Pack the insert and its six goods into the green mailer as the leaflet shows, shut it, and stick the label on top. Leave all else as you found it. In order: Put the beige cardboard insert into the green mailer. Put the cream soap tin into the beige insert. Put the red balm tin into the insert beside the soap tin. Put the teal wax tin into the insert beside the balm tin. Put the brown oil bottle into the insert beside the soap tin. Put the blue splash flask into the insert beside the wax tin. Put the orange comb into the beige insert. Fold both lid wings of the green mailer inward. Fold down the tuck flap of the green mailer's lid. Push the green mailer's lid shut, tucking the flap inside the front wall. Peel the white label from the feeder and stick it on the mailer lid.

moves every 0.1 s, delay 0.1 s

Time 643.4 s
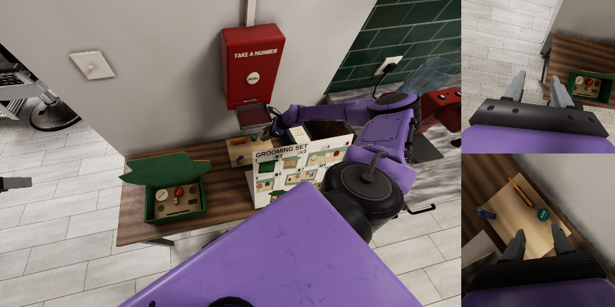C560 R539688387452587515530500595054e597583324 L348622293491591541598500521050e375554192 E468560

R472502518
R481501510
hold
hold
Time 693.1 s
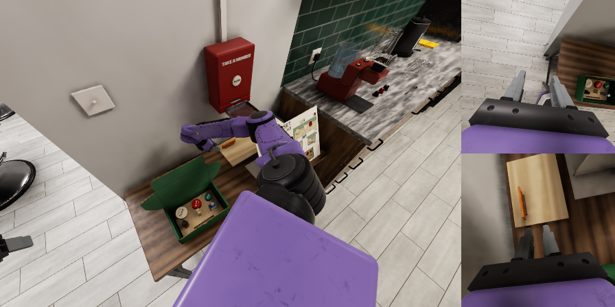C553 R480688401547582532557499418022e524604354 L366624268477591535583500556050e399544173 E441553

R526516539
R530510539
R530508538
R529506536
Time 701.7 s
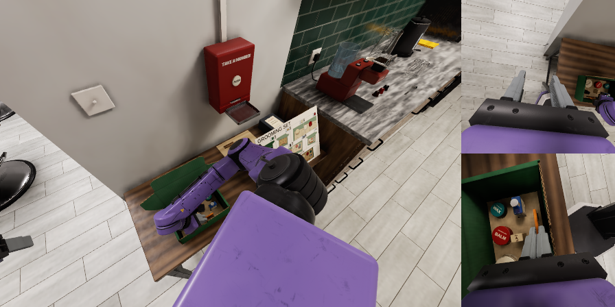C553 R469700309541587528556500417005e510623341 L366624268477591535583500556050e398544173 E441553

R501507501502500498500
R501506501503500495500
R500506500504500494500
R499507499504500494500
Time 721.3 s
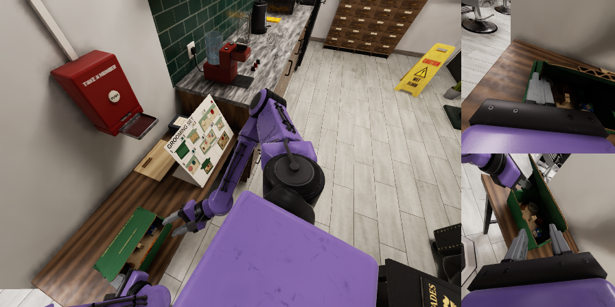C553 R444667292416547475447431549045e526588359 L399682257413537532531490595002e406590225 E441553

R491458496512483502500
R480460494510485503500
R474471491508488503500
R478485492505492502500
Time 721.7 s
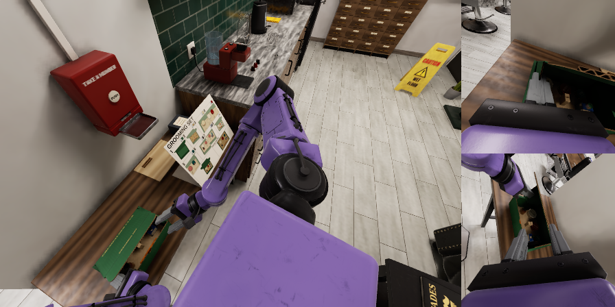C553 R441655290420549467441425531045e529579360 L399682257413537532531490595002e406590225 E441553

hold
hold
R499499500
hold
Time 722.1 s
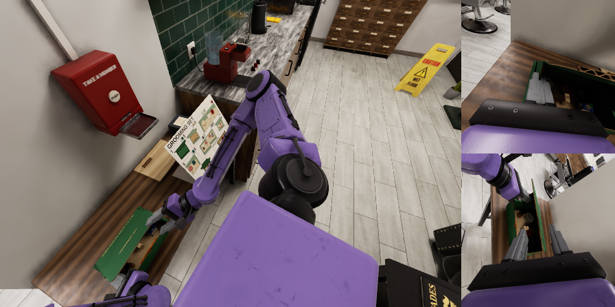C553 R437653289421549464441423525045e523575360 L399682257413537532531490595002e407590225 E441553

hold
R491505497
R483508495500501500500
R477511492
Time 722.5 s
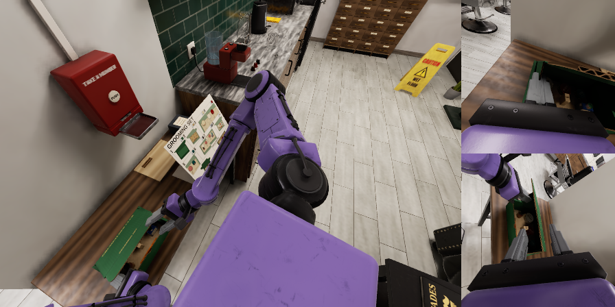C553 R435653289421549464441423525045e522575360 L399682257413537532531490595002e406590225 E441553

R476512491
R478513490
R480512490
R486509493
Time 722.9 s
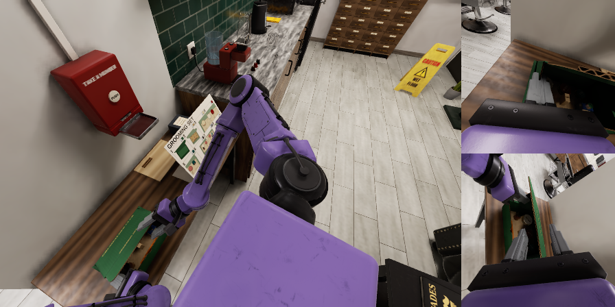C553 R428657286421549465441423526045e511577358 L399682257413537532531490595002e407590225 E441553

hold
hold
R500500500500500500460
R500500500500500500460
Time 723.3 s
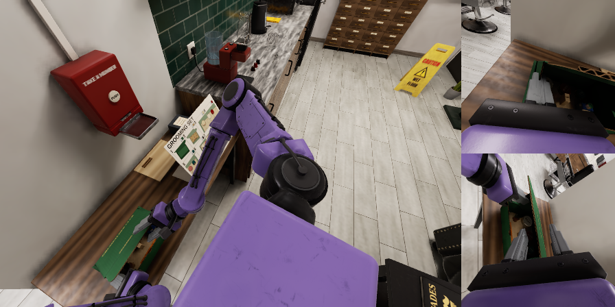C553 R425659284420549465441423526045e506579357 L399682257413538532531490595002e406590225 E441553

R500500500500500500466
hold
hold
hold
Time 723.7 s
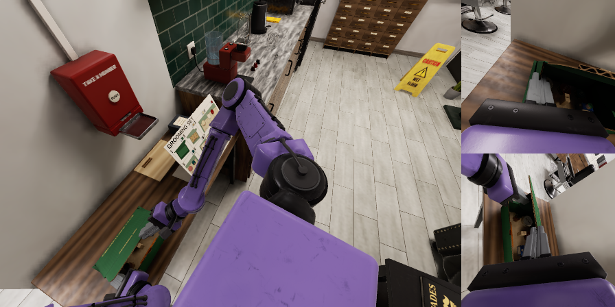C553 R425659284421550464441423525002e506579357 L399682257413538532531490595002e406590225 E441553

hold
hold
L500501500501500500523
hold
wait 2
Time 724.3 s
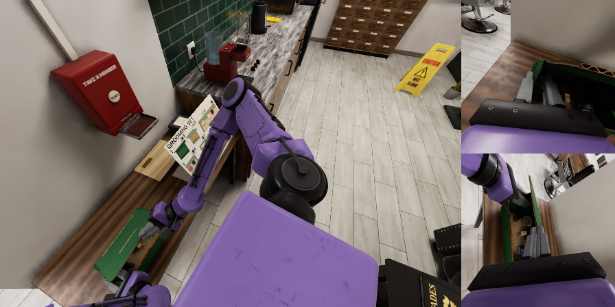C553 R425659284421550464441423525002e506579357 L399683257413537532531490595024e406590225 E441553

L506497498
L518492493
L525488485
L523487476
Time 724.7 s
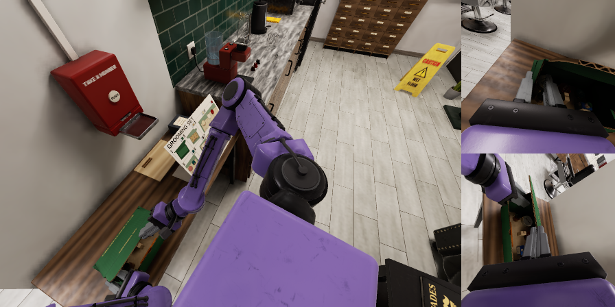C553 R425659285421550465441423525002e506579357 L400682257413537533531489594025e407590226 E441553

L518489473500498498500
L514492477501495494500
L517494484501491489500
L523495493502488484500
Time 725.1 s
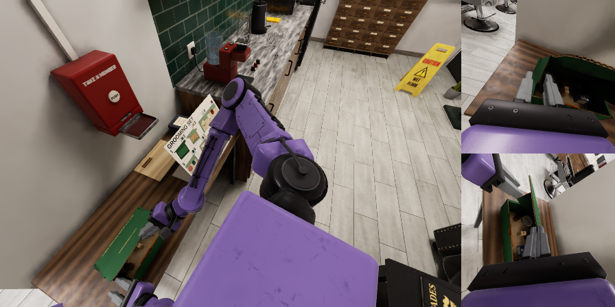C553 R425659284421550465441423525002e506579357 L407678250414539532530489595025e408587228 E441553

L529494498502485481500e485497481
L533494502502484479500e486499481
R500501500501500504500 L534493503502484479500e487503480
R501503499504500510500e510522501 L534493504502484479500
